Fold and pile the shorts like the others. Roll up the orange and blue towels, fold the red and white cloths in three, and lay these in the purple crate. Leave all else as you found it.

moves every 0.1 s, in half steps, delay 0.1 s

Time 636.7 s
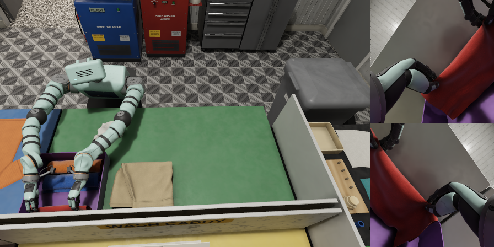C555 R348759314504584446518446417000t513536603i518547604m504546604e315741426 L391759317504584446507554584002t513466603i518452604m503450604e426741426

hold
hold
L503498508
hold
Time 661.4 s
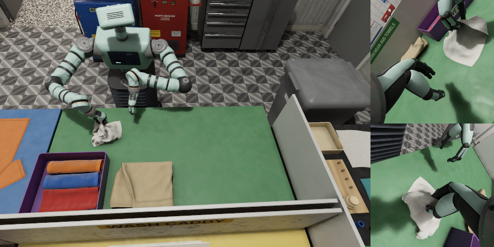C555 R387765434474596495595527514002t513535602i518548603m504551604e323733475 L432763459500600500500500600044t513489605i518432605m503432606e506729482

R484494506503520493500
R489494506503518495500i500497500
R489496506501516494500
R489498506500516496500m500499500
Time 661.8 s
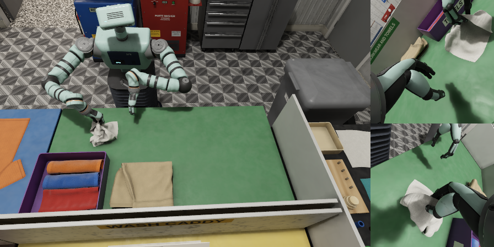C555 R384764435479598500598521499002t513535602i518548604m504551604e317733478 L432763459500600500500500600044t513489605i518432605m503432606e506729482

R489496506497518496500t501504499
R488496507498518495500m500498500
R486498507498518495500
R483498508498524495500i499497499 L489500499
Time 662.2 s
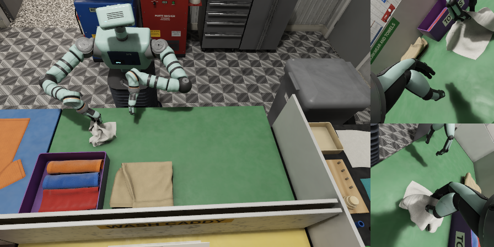C555 R381764436483598502597517485002t513535602i518547604m504550605e312734481 L432763459500600500500500600044t513489605i518432605m503432606e506729482

R480496510497530492500t501505499m500498499 L479502497
R476498509495534491500 L472504494
R476498509495534491500i500496499 L468506492
R478498509497530492500 L467508491
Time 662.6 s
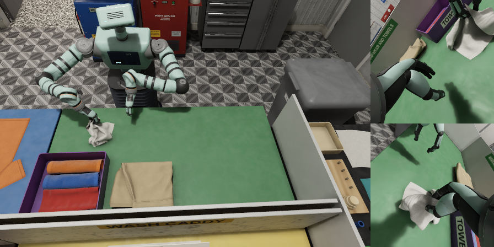C555 R377764438489599502592511462001t513535603i517548604m504549604e305735487 L427764457500600500500500600044t513489605i518432605m503432606e502730480

R480500510497530492500 L463508489500500500500
R480500510496528494500t501505498i500495498m500498499e476510527 L463508489e460520490
R481498509496526494500 L462508491
R483498508498526495500 L464508492
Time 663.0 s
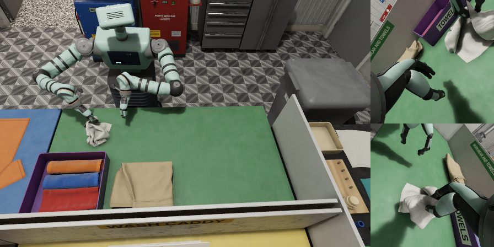C555 R372765439495600501582505443001t512535603i518547605m504549604e298736493 L419767454500600500500500600044t513489605i518432605m503432606e494732477

R485500508498522495500 L468508492
R486500507498520495500 L474506494
R490498506498516495500 L478502494
R495498506499510497500 L488500497
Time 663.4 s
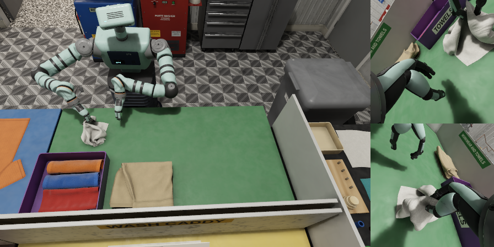C555 R368765440500600500571501430001t512535603i518547604m503549604e294736498 L412769452500600500500500600044t513489605i518432605m503432606e487734475

hold
hold
L503496504
hold
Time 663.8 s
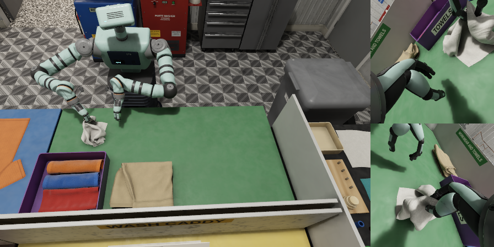C555 R368766441500600500569500428001t512535603i518547604m503549604e293736500 L411769452500600500500500600044t513489605i518432605m503432606e485735475

hold
hold
R502498501 L504496502
hold
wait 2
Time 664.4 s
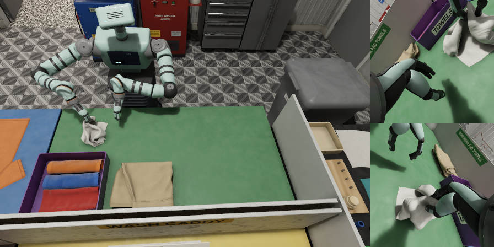C555 R368766441500600500569500428001t512535603i518547604m503549604e293736499 L411769452500600500500500600044t513489605i518432605m503432606e486735475

R497500501498496499500 L491500500500502500500
R493506501495492497500 L481502498500506500500
R488510501495490496500 L474504494500506500500
R485512499496490494500 L469504494499508502500
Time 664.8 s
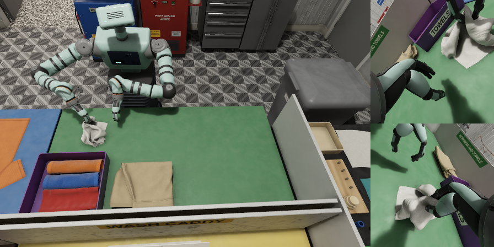C555 R367767440502600498572498431001t512535603i518547604m503549604e292737501 L408770451500600500503500600044t513489605i518432605m503432606e484736475

R483514499494488493500 L468504494499508502500
R483514499493486492500 L463506494500508500500
R482514500494486493500 L463506494500510500500
R482514500494486493500 L464506492499510502500
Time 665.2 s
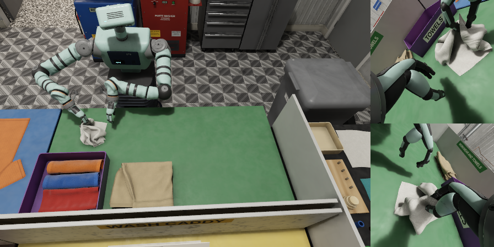C555 R363771440508600495578491438001t512535603i518547604m503549604e290740506 L400772449501600501509499600044t513489605i518432605m503432606e478738474

R483514499494488495500 L466506493499508502500
R485514499494488495500 L468504494499508502500
R487510500495490496500 L474502494497508501500
R491508500495492496500 L479502497498506499500
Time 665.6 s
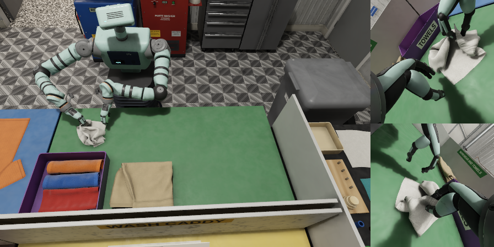C555 R359775439513599492583484447001t513535603i518547604m503549604e289744510 L393774447500600500516500599044t513489605i518432605m503432606e471740474

L489500499
hold
R501496503 L503496504499500502500
L503496504
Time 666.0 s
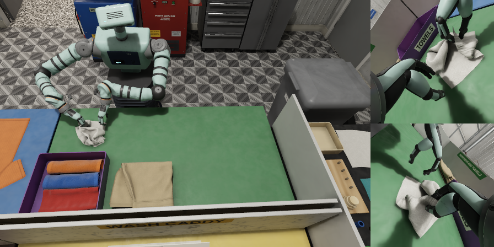C555 R358776439515598491584482449001t513535603i518547604m503549604e288745511 L390774446501600500518500598044t513489605i518432605m503432606e469740475

L501498503
L493504506
L484512510497500501500t500499500i500501500m500501500
L479516512495498502500
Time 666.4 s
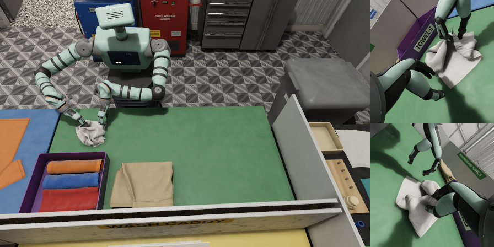C555 R358776439515598491584482449001t513535603i518547604m503549604e288745511 L389775446500600499518500598044t513489605i518432605m503432606e468740475

L475518515493498501500
L478518514493498501500i500501500
L481516511495498502500i500501500
L489514506
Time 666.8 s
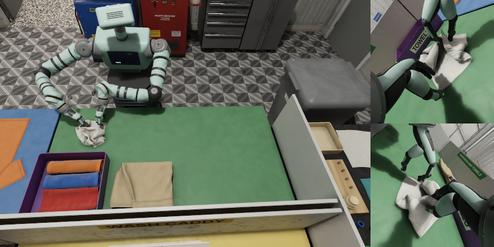C555 R358776439515598491584482449001t513535603i518547604m503549604e288745511 L384780449499600495516505599042t513488605i518433605m503433606e463743476

L498514499
L502512496
L500512496
L499514497
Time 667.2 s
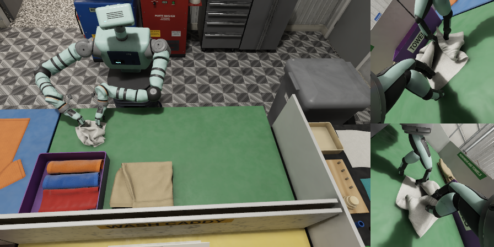C555 R358776439515598491584482449001t513535603i518547604m503549604e288745511 L383784448499600494516506599042t513488605i518434605m503433606e462745477

L499512497
L501510498t500499500
Lt500497500i500502500m500502500
Lt501496500i500503500m500502499
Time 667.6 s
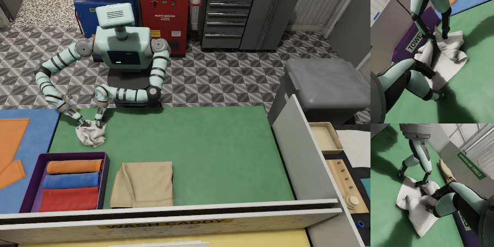C555 R358775439515598490584482449001t513535603i518547604m503549604e288745511 L382785448499600495516505599043t512489604i518434605m503433606e461746477

L503508499496500500500t501490499i500506499m500504499
Lt502485498i500508499m500505499
hold
L503508499t502484498i500506499m500504499
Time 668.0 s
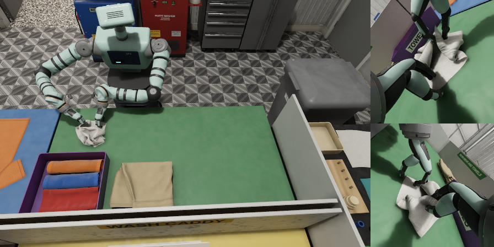C555 R358776439515598491584482449001t513535603i518547604m503549604e288745511 L382785448499600494516506599031t512483604i518441604m503438605e461746477

Lt501490499m500504500
L504506502496500500500t501490498i500506499m500505499
R502496501 Lt500491498i500506499m500505499
Li500505499m500504499
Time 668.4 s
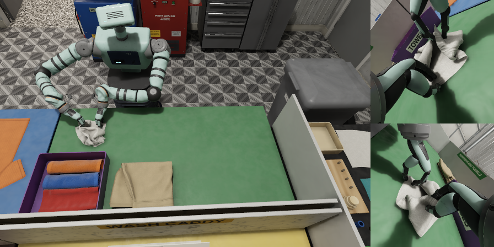C555 R358776439515598491584482449001t513535603i518547604m503549604e288745511 L382785448499600493516507598013t514471601i518447603m503443604e462746477

L503502504497500501500t500495499i500504499m500504500
L502502505497500501500i500504500
Lt500497500m500503501
L502502505498500499500t500497500i499503500
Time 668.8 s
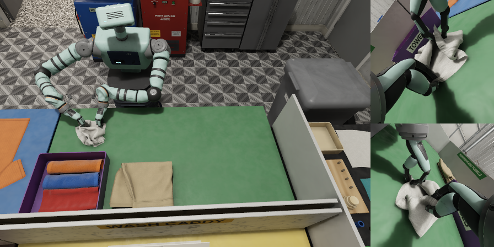C555 R358776439515598491584482449001t513535603i518547604m503549604e288745511 L382786447498600491516509598003t514465601i518452603m503448603e462747477

L502502505496500500500t500495499i499504499m500503500
L503502504i500505499m500503500
L503502504497500501500t501495499m500503500
L503502504i500506499
